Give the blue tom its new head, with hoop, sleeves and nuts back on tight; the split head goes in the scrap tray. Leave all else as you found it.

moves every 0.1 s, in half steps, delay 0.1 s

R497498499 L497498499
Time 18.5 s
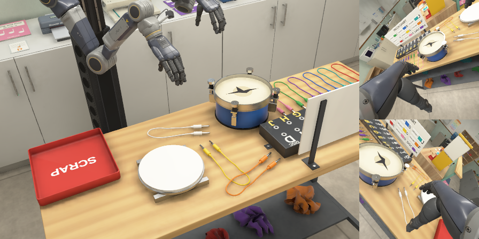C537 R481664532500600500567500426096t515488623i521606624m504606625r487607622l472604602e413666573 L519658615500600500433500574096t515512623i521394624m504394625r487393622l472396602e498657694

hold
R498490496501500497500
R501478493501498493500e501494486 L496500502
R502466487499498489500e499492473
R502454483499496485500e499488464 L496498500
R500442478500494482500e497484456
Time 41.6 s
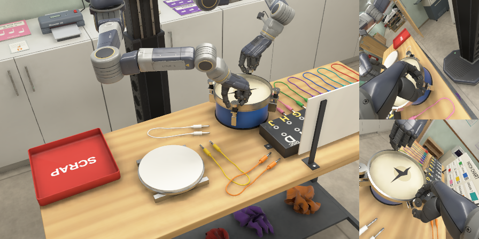C537 R534684512500600499598501522031t515524624i524571625m506570625r490540562l479539556e432633503 L557684569500600500587500549019t515470624i524436625m506435625r490460561l479460555e588630655

R498498501502574499500r500501503l500500502e494434500 L498498501498426501500r500500497l500500498e471472559
R500498503502572499500r500500502e512428505 L498496501500430500500
R500498503502570499500r500500502l501500502 L498498501500432500500m499508497r500499498l500499498
R498498501502566499500 L497498500499434498500
R498500501500564500500l500500501e539476509 L498498501499436498500
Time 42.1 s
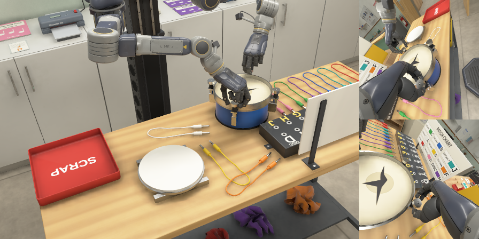C537 R534684512500600500591500457030t515524624i524569625m506570625r490540566l479539559e435618504 L557684569500600500538500592019t515470624i524436625m506435625r490459558l478459552e581618667

R498498501500562500500l500500501 L498498501500440500500m500509497r500499499l500499499e487446500
R498498501500562500500 L497498503501440502500e497492497
R501498502500564500500 L497498503500438500500e510542499
R501498502499564498500 L497498500500436500500r499499499l500500499e524578488
R498500501500564500500 L498498501500434500500e531590468
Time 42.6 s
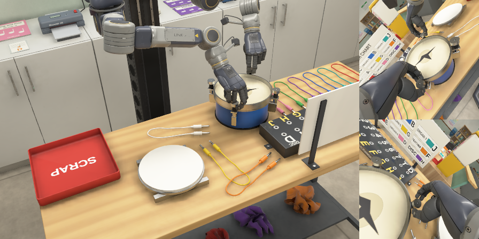C537 R535684512500600500551500414030t515524624i524569625m506570625r490540566l479539559e449614507 L557684569500600500482500598019t514470624i524436625m506435625r490458556l478458551e582620667

R497500503500570500500 L498498501502428499500
R498500501500578500500 L497500500502418499500
R498500501500582500500e572516535 L497498500500414500500
R497498503500558500500 L500498500499442498500
R497496503500524500500 L498498501500476497500
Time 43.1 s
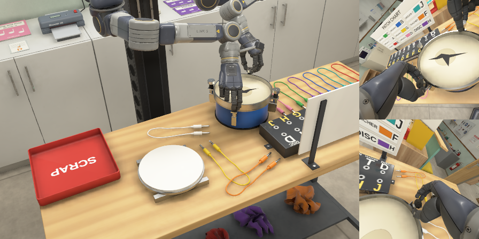C537 R535684512500600500488500401030t515524624i524569625m506570625r490540566l479539560e465617515 L557684569500600499425500567019t515470624i524437625m506435625r490458556l478458551e591631644

L497498503502494499500
L498498501
Rt500502500i500498500m500498500 Lt501487496i499505498m500507497
R498500501500496500500t500510500i500489500m500490500 L498498501500504500500t500494499i500502500m500503499
R498500501500490500500t500511500i500488500m500489500 L498498501500508500500t500501500i500499500m500499500
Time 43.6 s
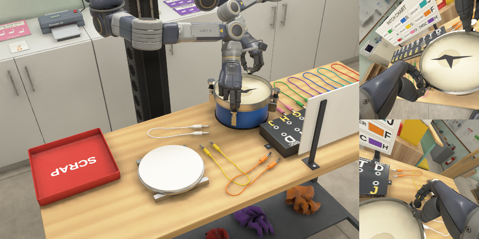C537 R535684512500600500487500401024t515527624i524566626m506566625r490540566l479539560e466617515 L557684569500600500424500566020t515471624i524436625m507435625r490458556l478458551e592631643

R497500500500470500500t500504500i500497500m500498500 L497498503500530500500t500502500i500498500m500498500e488490550
R497500500500444500500t501506497i499500498m500501498r500500499l500500499 L497500503500554500500t500503500i500497500m500497500
R496500501500430500500t501513495i498497497m500498497r500500497l501500497e442488473 L497500503501570502500i500497500m500497500
R496500501499428498500t501517494i499494497m499495497 L497498503501574502500t500502500e459474593
R496498498499426498500t500514496r500500497l501501497 L497498500498576501500e462456569
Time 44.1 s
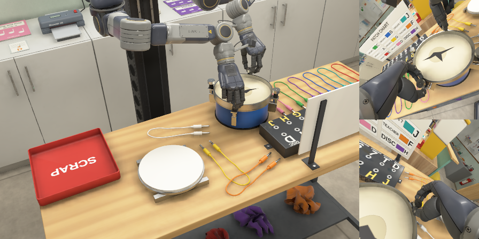C537 R535684513500600500536500407020t516530624i524565625m506565624r490540564l479539557e454615509 L557684570500600501464499593028t516474624i524432625m507431625r490458556l478458551e585626663

R496498498500426500500t500514496i499491498m500494498r500500497 L497498500497574500500
R496498498500430500500r500500497l500500498 L499498498497570500500
R497498500502432499500r500500497l500500498e446496489 L499498498498568501500r500502503l500501501
R497498500502432499500l500500498e469490498 L500496500498568501500i500499500r500502506l501502505e506560498
R497498500500432500500r500501497l500501498 L498496501497570500500r500502506l501501504e511584485
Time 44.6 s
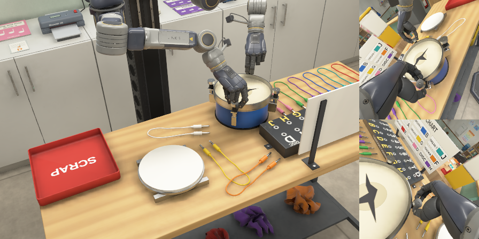C537 R535684512499600500586500449020t516529624i524565625m506564624r490540559l479540554e438614505 L557684569500600501529499596029t516475624i524432625m507431625r490459559l478460553e581627669

R497498500502432499500 L497500503499572498500r500500503l500500504
R496498498502430499500t499510498i499494499m500497500r500501498l500501498 L498500501500572500500r500500502l500501504
R496498498500428500500 L497498500500570500500r500500502
R497498500499428498500i499494498m500496499r499501499l500501499e498588494 L497498500500570500500l501501503e527510437
R497498500499428498500i499493498e514608501 L498500501500572497500r500500502
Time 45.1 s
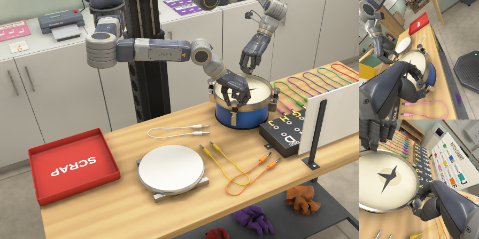C537 R535684512500600500599500511020t516529624i524565626m506564625r490542557l478541551e431628503 L557684569499600500582501557029t515475624i524431625m507431625r490460564l478461559e587638658

R497500500500422500500t499510497i499494498r500501499e538598510 L500500500499578498500r500500502
R497500500498410501500m500497499r500501499e565570518 L499500498500588500500
R496500501498402501500t499510497i499493498 L497498500500596500500
R496500501500396500500 L498498501500602497500t499501500e515484395
R496500501500396500500m500496498e614464534 L498500501500602497500e512448397
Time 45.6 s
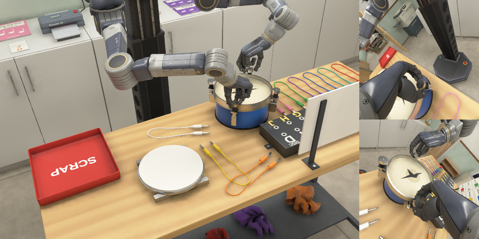C537 R535684512500600500557500582020t515530624i524565625m506565625r490543556l478542551e449642507 L558684569500600500597500476029t515475624i524431625m507431625r490460566l479461560e593637634

R496498501500428500500t500511497 L497498500500570500500e504442428
R496498501499470498500t501513496i499492498m500495498 L496498501500528500500
R496498501497494500500t501512497i499493498m500496499
Rt501510497i499494498m500497499
hold
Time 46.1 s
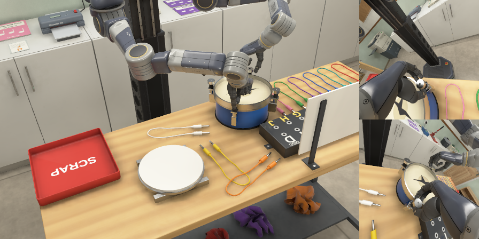C537 R535684512500600500528500596020t514529624i524565625m506564625r490543556l478542551e460638511 L557684569500600500585500447030t515476624i524431625m507431625r490460566l479461560e593629625

hold
hold
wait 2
R496498501500504500500t501506499i499496499m500498499 L496498501500496500500t500493500i500506500m500507500
R496498501500512500500t500501500i500499500m500499500 L496498501500488500500t500488500i500511500m500512500
R496500501500536500500t500499500i500501500m500501500 L496498501500466500500t500489500i500511500
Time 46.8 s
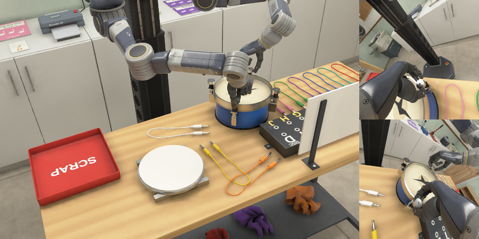C537 R535684512500600500532500595021t514529624i524565625m506565625r490543556l478542551e458639510 L557684569500600500587500451021t515472625i524436625m507435626r490460566l479461560e593630626

R496500501500560500500t500498500i500503500m500503500e429516476 L497498503500440500500t501497498i499498499m499501498e499504554
R496500501499584498500t501498500i500503500 L498500501500414500500t503490496i498499498m499503496r500499498l500500498
R496498501499600498500e405508476 L498500501500400500500t504483494i498503498m499506496r500500497l501500497e490502598
R497496503500598497500 L497498503500402500500t503485495i499506498r500500497
R495496504500590497500 L495496504500412500500t502485496i499508498m500508497r500500497l501499497e475490587
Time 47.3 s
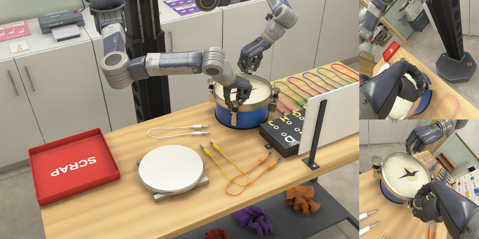C537 R534684512499600499589501546027t514526624i524568625m506568625r490543556l478542551e436641504 L557684569500600500597500525019t514470624i524435625m506435625r490460563l479461557e591630648

R497498503502584499500t500499500i500501500m500501500r500498503l500499501 L494496502500418500500r500500497
R497498503502580499500t500498500r500498506l501498505 L496498501500420500500r500500497l500500498e473474570
R497498503502580499500r500498506l500499504e495468497 L496498501499420498500r500499497l500500498
R500498503502580499500r500500503l501498504 L496496501499422498500e471442546
R500500503500574500500r500500502l501498503 L496496501500428500500r500499497l500499498
